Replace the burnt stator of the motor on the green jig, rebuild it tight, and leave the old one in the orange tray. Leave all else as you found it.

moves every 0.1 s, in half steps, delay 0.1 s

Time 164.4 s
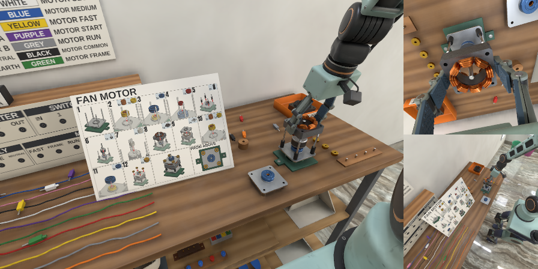C536 R571588378491597524406500466079e572455302

hold
hold
hold
hold
R499514498
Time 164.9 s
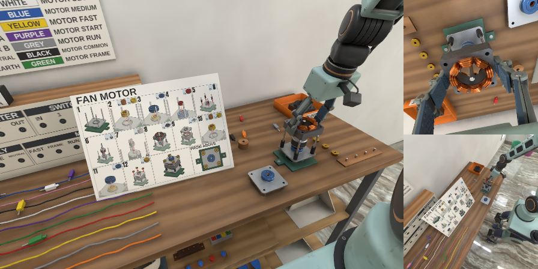C536 R571589378491597524406500466079e572456302

R499534498
R500544500
R500544500
R500534500
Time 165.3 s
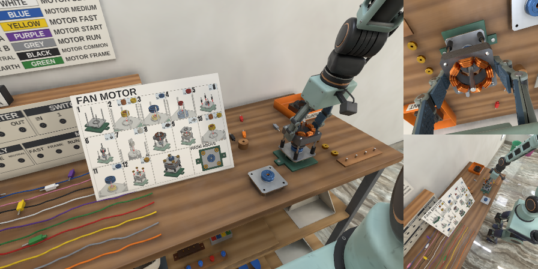C536 R571595378491597524406500466079e575458307

R499524498
R500510500
hold
R502496499
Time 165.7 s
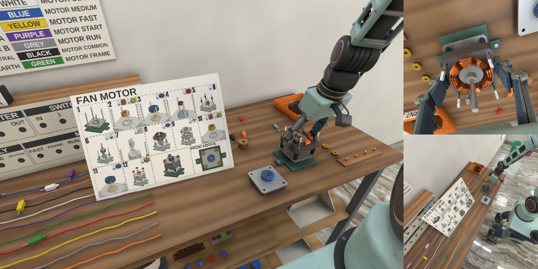C536 R571602378491597524406500466079e577461312

hold
hold
R499500498500500500521
hold
hold
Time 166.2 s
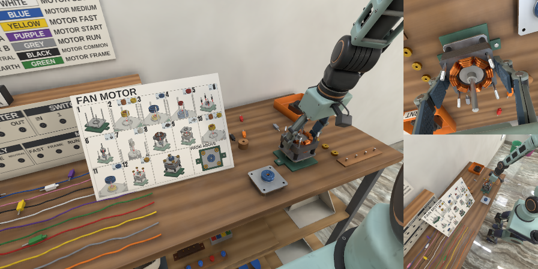C536 R571602378491596525406500466089e577461312

hold
hold
hold
R500478500
R500454500
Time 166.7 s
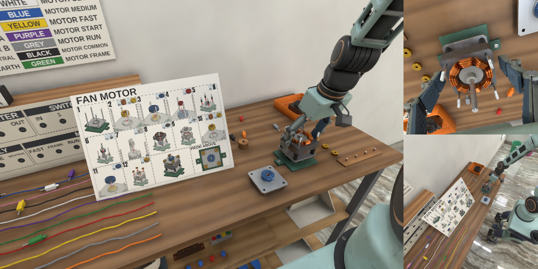C536 R571602378491597525406500466100e577461312

R501436502
R500434500
R500434500
R496436498
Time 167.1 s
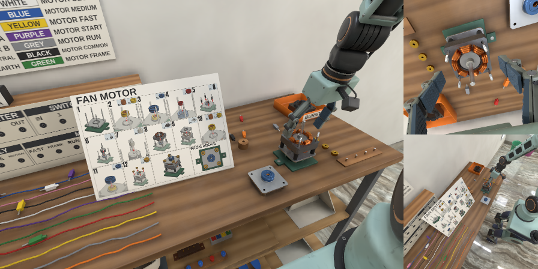C536 R571589378491596525406500466100e572456303

R486444490496498498500
R470458477491498497504
R444488456488500496500
R423516436488500496500
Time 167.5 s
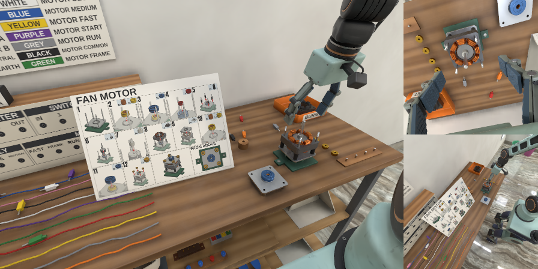C536 R566577374493598521406500466103e564452292

R414542430491500497500
R417560430489500498500
R432574442488500496500
R445584455488500496500
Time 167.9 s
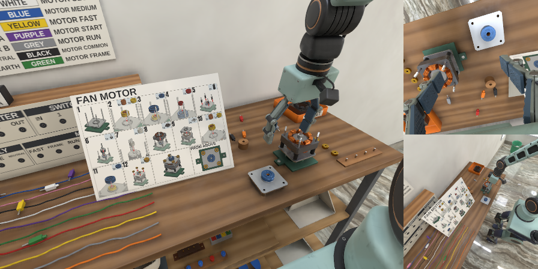C536 R548587359496599513406500466104e560452295

R461578471489500498500
R478568481489500498500
R492548491489500498500
R498532497491500497500
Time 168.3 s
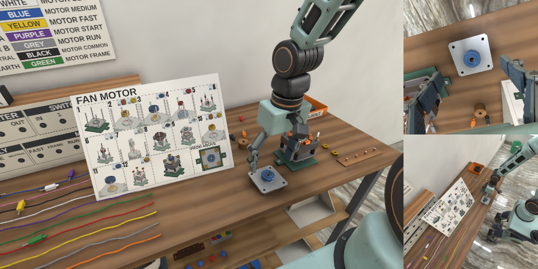C536 R541603353499600504406500466104e559458311

R500516500493500497500
hold
hold
hold
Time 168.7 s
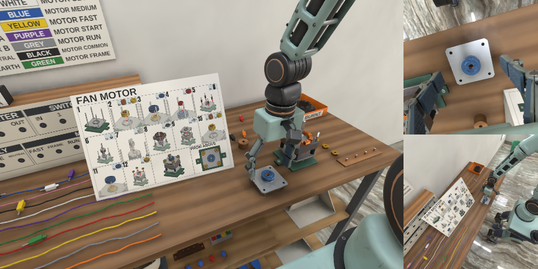C536 R541606353500600500406500466104e559459314

R499522498500500500494
R499544498
R499546498
R500534500500500500475
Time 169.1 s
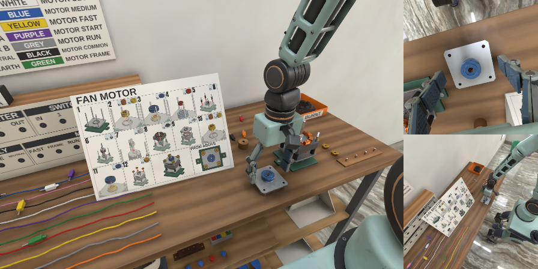C536 R541611353500600500406500466098e557462319

R500516500
hold
hold
hold
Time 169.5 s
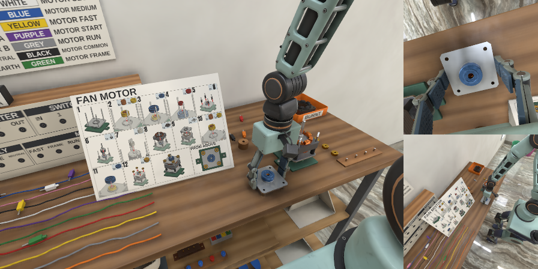C536 R541615353500600500406500466083e556464323

hold
hold
hold
R500478500
R501452502
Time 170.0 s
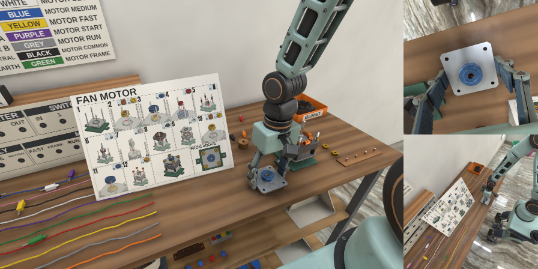C536 R541615353500600500406500466083e556464323

R506428506
R511414509
R521410517
R528416524
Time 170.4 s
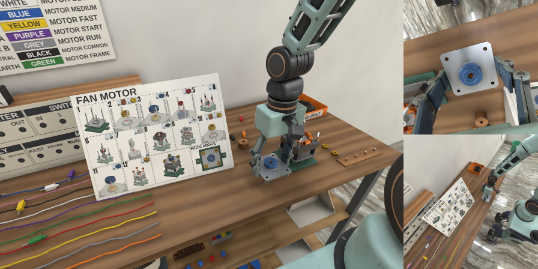C536 R543599354500600500406500466083e560455306

R536420532
R543426539500500500500
R552436545
R557446549
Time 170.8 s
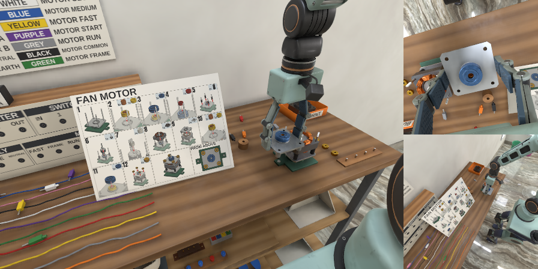C536 R550583360500600500406500466083e561453298

R563456554e525504512
R564470556
R562490553
R553508546
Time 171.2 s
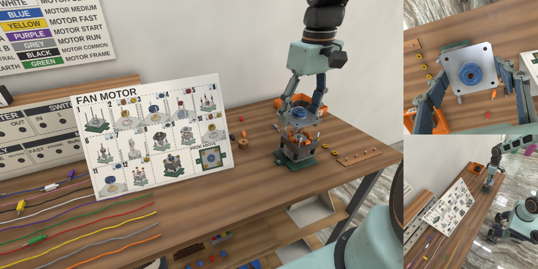C536 R563574372500600500406500465083e566454300

R532524529
R513532513
R501530502
R499524498
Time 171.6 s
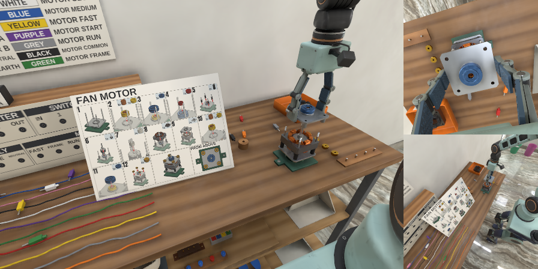C536 R571578378500600500406500466083e570457307

R500512500
hold
hold
R499502498500502500500
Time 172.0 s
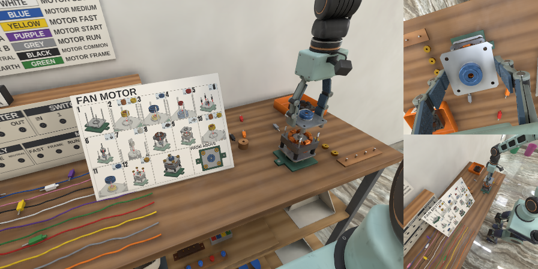C536 R571581378500600500406500466083e571458309

R500506500
R500508500
R500510500
R499510498
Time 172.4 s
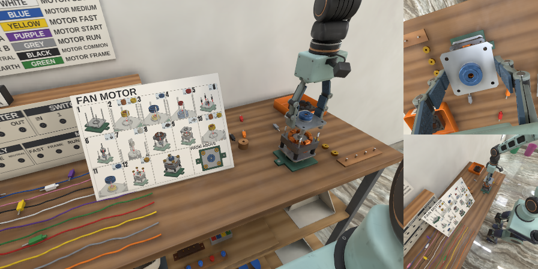C536 R570583378500600500406500466083e571458309

R500510500
hold
hold
hold
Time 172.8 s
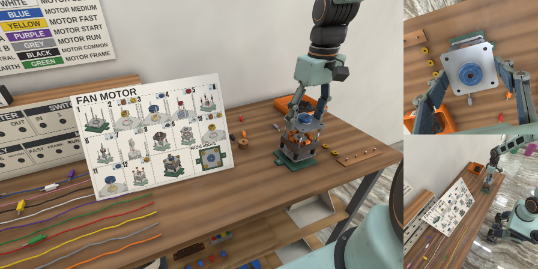C536 R570585378500600500406500466083e571459311

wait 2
R500502500
R501506497
R501512497
R500514500
hold
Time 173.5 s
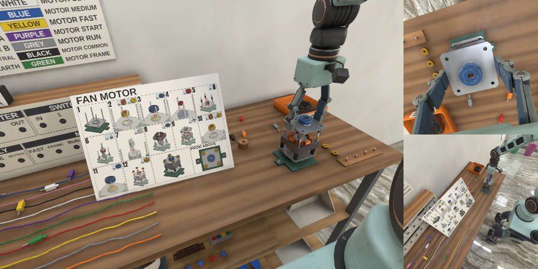C536 R571586378500600500406500466083e572459311

hold
hold
R500516500
R500532500
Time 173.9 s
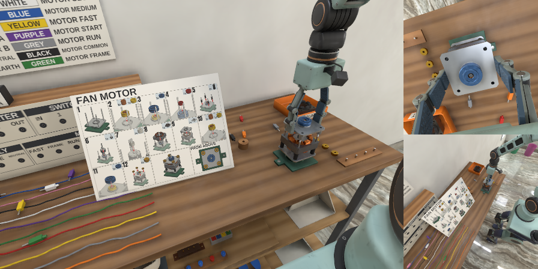C536 R571587378500600500406500466083e572459312

R500536500
R500528500
R499516498
hold
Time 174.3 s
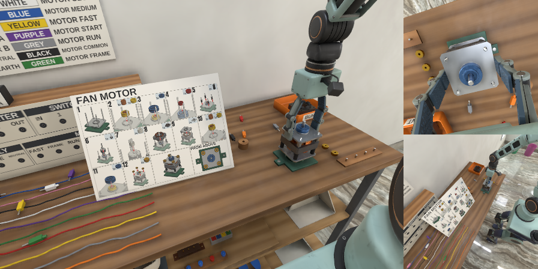C536 R571594378500600500406500466083e573462316

hold
R500502500500502500521
hold
hold
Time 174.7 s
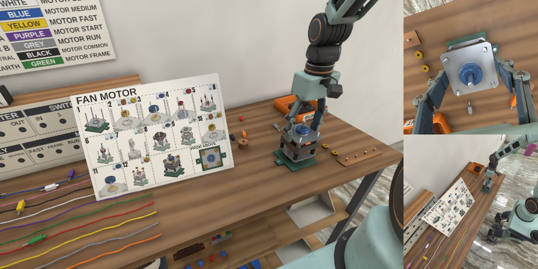C536 R570595378500600500406500467085e573462317

hold
hold
hold
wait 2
R500478500
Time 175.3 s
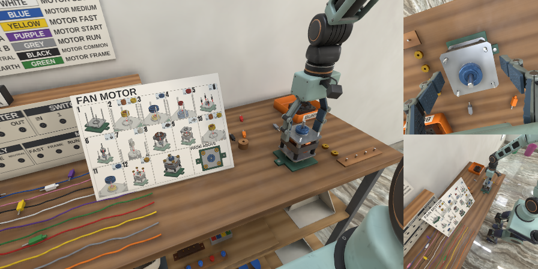C536 R570595378500600500406500467104e573462317

R500456500
R500444500
R502440499
R503438501
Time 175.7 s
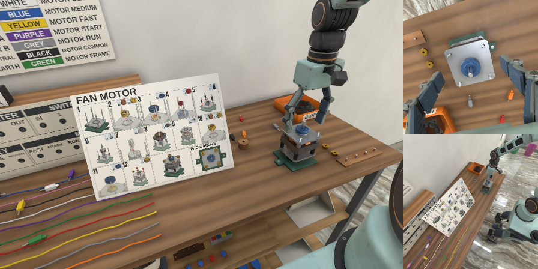C536 R570586378500600500406500467104e571459312

R508438502500500500460
R534440501500498500460
R564444503500498500460
R589466503498500501460
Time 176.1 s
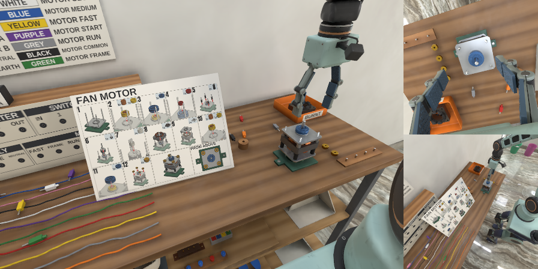C536 R576572378500600501406501466084e569456304

R597496505498500501460
R590538505500500500471e547520524
R577574504
R557600503
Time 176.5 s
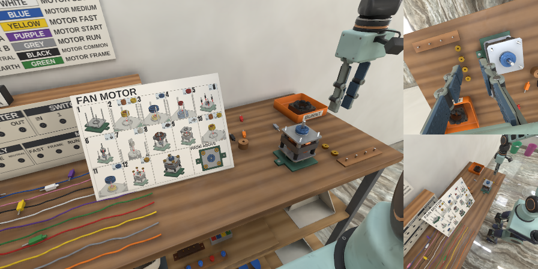C536 R595574379500600500406500466034e576457305

R537608502
R522606500
R512594499
R504582499
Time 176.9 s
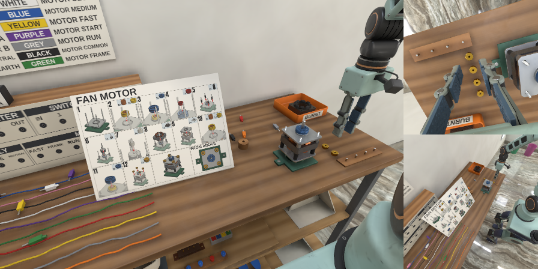C536 R603597379499600500406499466034e586466316

R503562501
R500544500
R500530500500498500500
R500514500
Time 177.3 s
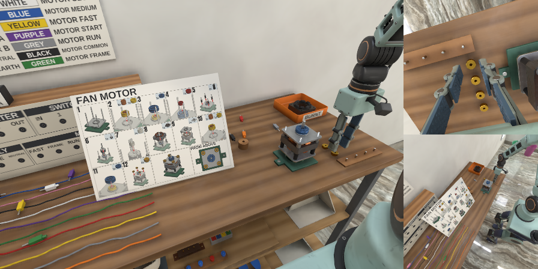C536 R604610379500600500406500466034e590473324

R500504500
hold
hold
R499512503502500499495
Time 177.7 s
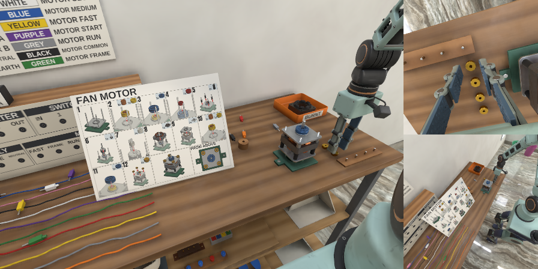C536 R604611379500600500406500465034e590473324

R499524503
R498526501
R500518500500500500480
R500510500
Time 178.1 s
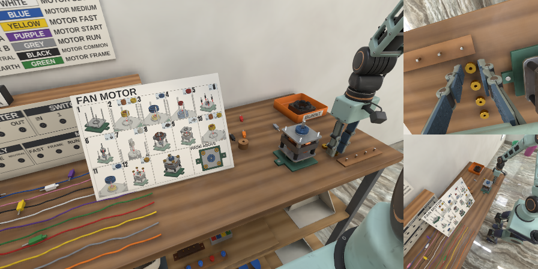C536 R603615380500600500406500465028e591475327

hold
hold
hold
hold
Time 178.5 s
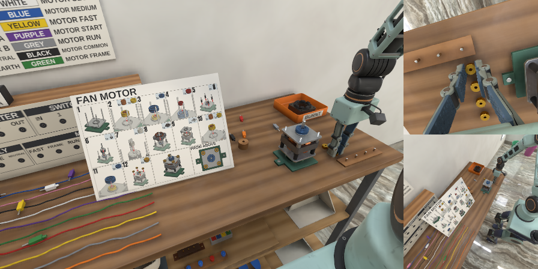C536 R603616380500600500406500465019e591476327

hold
hold
R500478500500496500500
R499452498500488500500
R493422497500462500500
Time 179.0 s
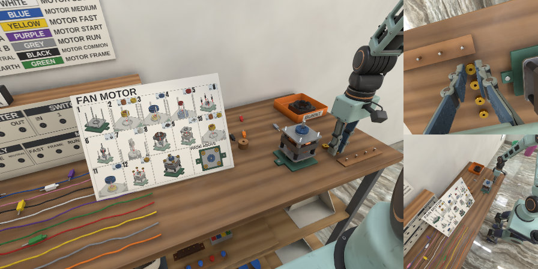C536 R603612380500600501407501463018e591475326

R482404495498436501500
R464392490497422499500
R447396485498420501500
R432418481498420501500
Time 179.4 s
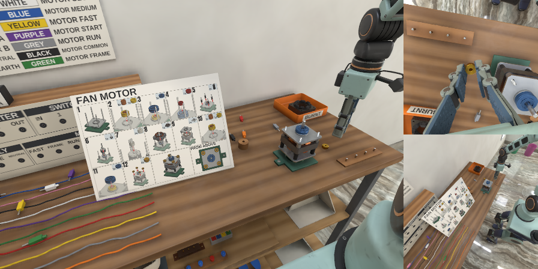C536 R598591378501600501434501425018e587465314

R425442481498418501500e474472455
R431476484498420501500e489486473
R448504487498424501500
R471522493498448501500
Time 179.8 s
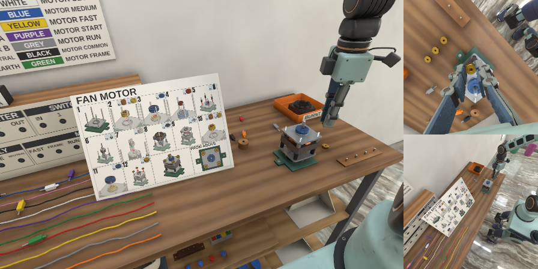C536 R583582374501600500489500401018e582459304

R489524498501474502500
R497516499
hold
hold
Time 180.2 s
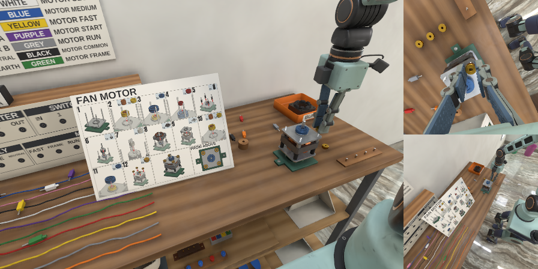C536 R581586374500600500507500400018e583460306

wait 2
R500502500
R500504500
R500510500
R500512500
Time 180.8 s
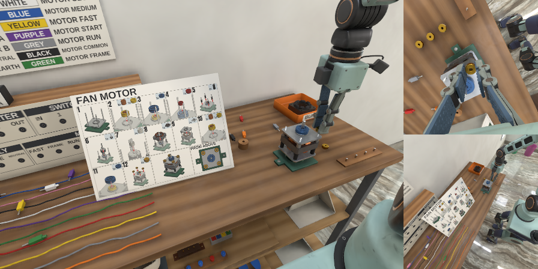C536 R581587374500600501507501400018e584460306

R500508500
hold
hold
R500506500
R500510500499508498500
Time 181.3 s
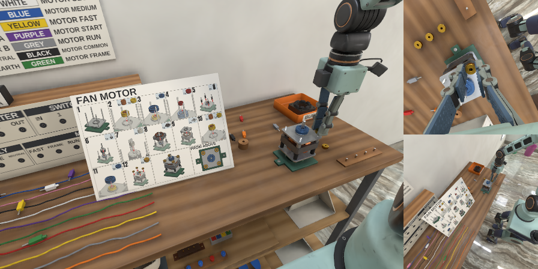C536 R581588374500600501507501400018e584460307

R500508500500550500500
R500502500500594500500
R500502500500616500500
R501502502500620500500
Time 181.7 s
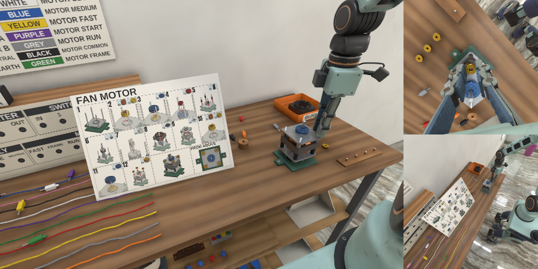C536 R581589374500600500461500408018e580460308

R501502502500618500500
R501502502500618500500
R501502502500620500500
R501502502500620500500e482498505
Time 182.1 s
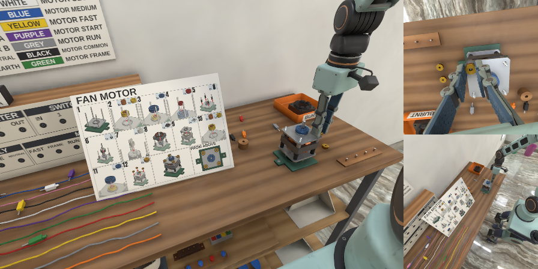C536 R581589374500600500407500462018e575459310

R501502502500620500500
R503502501500620500500
R503500501500618500500
R503500501500620500500
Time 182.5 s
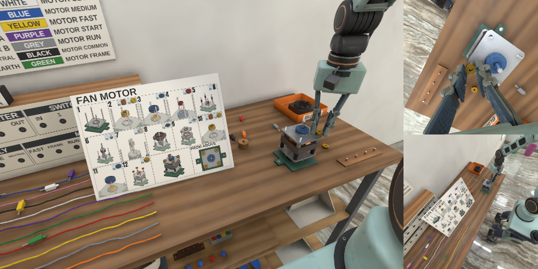C536 R581589374500600500413500549018e570459311

R502500499500620500500
R502500499502620499500
R502500499502616499500
R502500499500620500500
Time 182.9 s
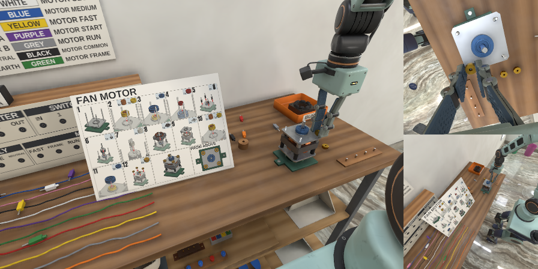C536 R581589374500600500484500599018e565458312

R502500499500620500500e485500503
R502500499500618500500
R502500499500600500500
R502500499500580500514
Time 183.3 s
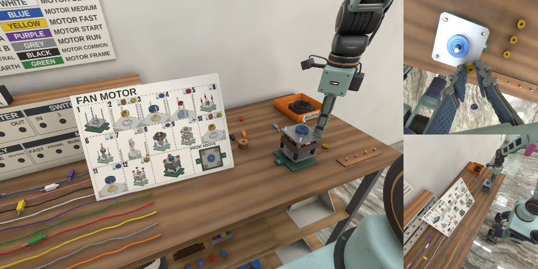C536 R581589374500600500567500575018e561458313

R502500499500546500507
R502500499499516498500
hold
R497500499500492500500
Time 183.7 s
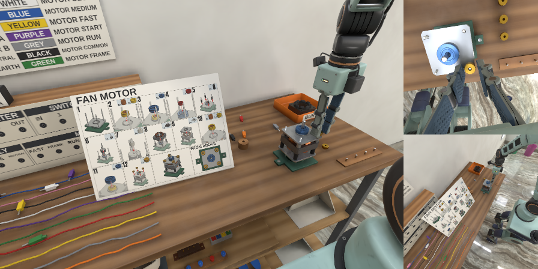C536 R581589373500600500590500544026e559459313

R498494501500450500500
R498488501500404500500
R501486502500384500500
R501486502500382500500
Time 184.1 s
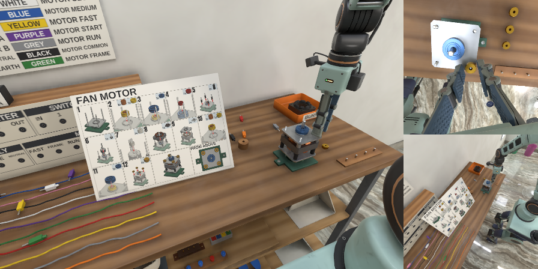C536 R581588373500600500568500574026e560458312

R500490500500380500500
R500494500500382500500
R500498500500382500500
R500498500500380500500e526500495
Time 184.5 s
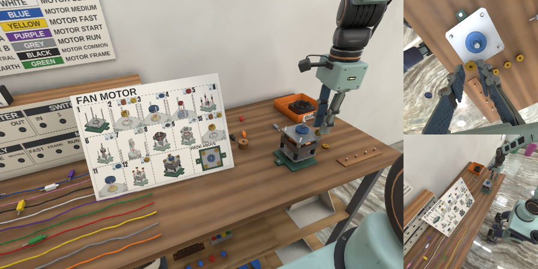C536 R581585374501600500474500597026e565457309

R500500500498380501500
R500500500498380501500
R500502500500382500500
R500500500500382500500
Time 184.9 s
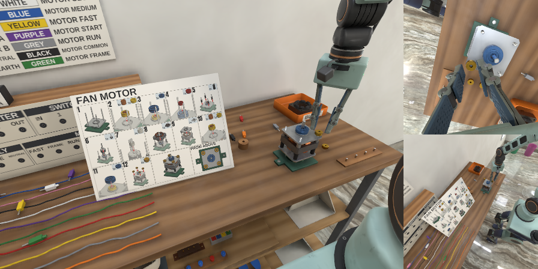C536 R581585374500600500413500550026e569457309

R500500500500380500500
R500500500500380500500
R500500500500380500500
R500502500500382500500e527506494
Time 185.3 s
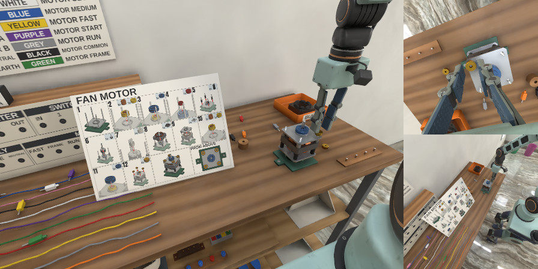C536 R581585374500600500407500463026e573458308

R500508500500380500500
R500514500500382500500
R500516500500382500500
R500516500500390500500
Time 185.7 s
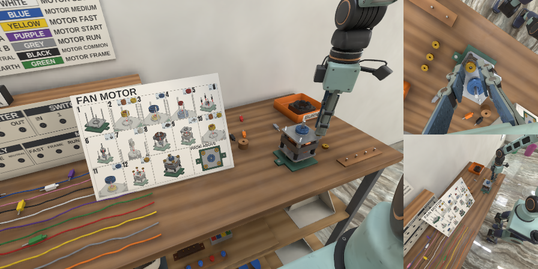C536 R581587374500600500472500404026e579459307

R500510500500430500500
R500504500500472500483
hold
hold
